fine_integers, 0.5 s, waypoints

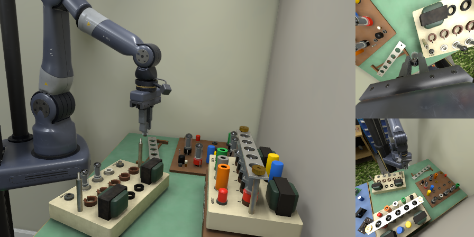R 318 -229 977, 1 0 -100, -78 -62 -1, 19. Base. Camera 33 -991 1255, 44 85 -29, 89 -44 7
31765,-22867,97744,-28208,13666,-119,1939,0,0,0

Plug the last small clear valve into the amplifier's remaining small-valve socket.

21002,-25815,95044,-28250,13694,-42,5,16,17,0
